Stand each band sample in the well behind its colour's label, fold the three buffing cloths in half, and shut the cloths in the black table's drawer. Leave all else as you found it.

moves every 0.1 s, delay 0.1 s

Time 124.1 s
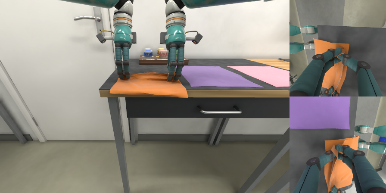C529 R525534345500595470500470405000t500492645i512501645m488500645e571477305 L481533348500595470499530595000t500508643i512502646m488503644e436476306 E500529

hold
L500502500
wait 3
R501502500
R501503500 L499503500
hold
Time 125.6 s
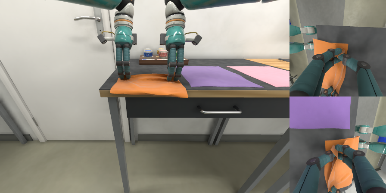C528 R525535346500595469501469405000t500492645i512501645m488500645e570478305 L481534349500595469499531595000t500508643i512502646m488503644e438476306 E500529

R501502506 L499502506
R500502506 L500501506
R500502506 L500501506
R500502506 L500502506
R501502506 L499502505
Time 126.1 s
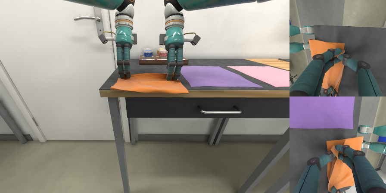C528 R525535348500595469501469405000t500493645i512501645m488500645e567477306 L481534351500595469499531595000t500508643i512502646m488502644e442475307 E500529

R501502505 L499502504
L500502503
hold
R500502502
hold
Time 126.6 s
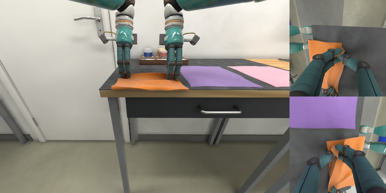C528 R525535350500595469501469405000t500493644i512502645m488500645e566477306 L481534353500595469499531595000t500508643i512502646m488502644e444475306 E500529

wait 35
R500501501 L499501501
R501500501 L499500500
R501499501 L499498500
R501497500 L499497499
R500496499 L499495497
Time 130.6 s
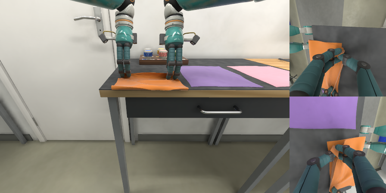C529 R526535350500595469501469405000t500494644i512502645m488501645e566477306 L481533353500595469499531595000t500508643i512502646m488503644e443474306 E500529

R500496498 L499495495500500499500
R501496498 L499497494
R501496497 L499499493
R501498496 L499500494
R500499496 L500500495
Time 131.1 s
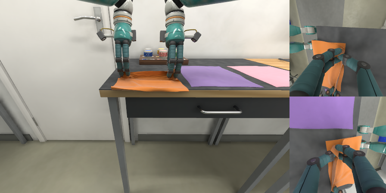C529 R526532349500595469500470405000t500494644i512502645m488501645e568476306 L481531350501595469499531595000t500508643i512502646m488503644e438474306 E500529

L500500496
R500499499
R501500499 L499500499
hold
hold
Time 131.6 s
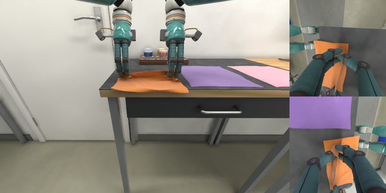C529 R526532348500595469501469405000t500494644i512502645m488501645e569476306 L481531348501595469499531595000t500508643i512502646m488503644e436475306 E500529

R500500500
Rt500525484 Lm500517490
R500500501t500518489i500486492m500488493 Lt500483491i500512492m500510494
Rt500506497i500499498m500500498 L500501501t500494498i500498498m500497499
R500500501t500493501i500511501m500512501 Lt500505502i500486501m500485502
Rt500491501i500512501m500514501 L500500501t500508502i500484501m500484502
Rt500490501i500512501m500512501 Lt500510503i500485501m500485502
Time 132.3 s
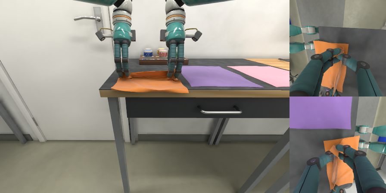C529 R526532348500595469500469405000t500493644i512505645m488504645e569476306 L481531348501595469499531595000t500507643i512498645m488498645e436475306 E500529

Rt500495501i500506501m500506501 Lt500505501i500493500m500493501
Rt500499501i500502501m500501501 Lt500501500i500498500m500498500
Rt500498500i500502500m500502500 Lt500502500i500498500m500498500
R500500501 L500499501m500499500
R500499501t500496500i500503500m500504500 Lt500505500i500496500m500496500
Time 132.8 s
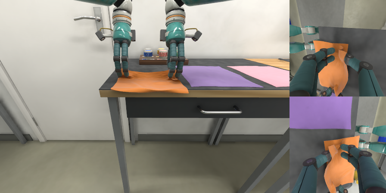C529 R526532348500595469500469405014t500484646i512515647m488515647e568476306 L481531349500595469499531595013t500516645i512485646m488485646e436475306 E500529

R500498501i500503500 L500498501
R500498501t500496500i500504500m500504500 L500498501t500504500i500496500m500496500
R500497501t500496500i500505500m500504500 L500497501t500504500i500496500m500496500
R500496501 L500496501t500504500i500495500m500495500
R500494501t500495500i500505500m500505500 L500494501t500504500i500495500m500495500
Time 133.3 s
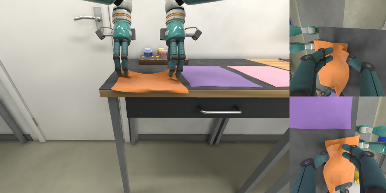C529 R526531349500595469500469405024t500479646i512520647m488520646e568475306 L481530349500595469499531595024t500522646i512480646m488480646e437474306 E500529

R500493501 L500493501t500504500m500496500
R500492500t500494500i500505500m500506500 L500492500t500505500i500495500m500495500
R500490499t500497500m500504500 L500490499
R500488498t500495500i500506500m500506500e503489501 L500488497t500505500i500495500m500495500
R500487497i500504500m500504500e504486501 L500487496i500496500m500496500
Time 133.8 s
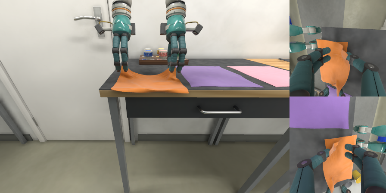C529 R526527349500595469500469405037t500472646i512526647m488526646e568473306 L481526349500595469499531595037t500528646i512473646m488473646e437472307 E500529

R501486495500500499500t500494500i500506500m500506500e505485500 L500486496t500505500i500495500m500494500
R500485494t500497500i500503500m500503500e505485500 L500484495m500496500e495486500
R500484494t500494500i500506500m500506500e506486499 L500484494t500506500i500494500m500494500e494485501
R501486494m500504500 L500486494t500504500m500496500e494488500
R501491496 L500491496e497492501
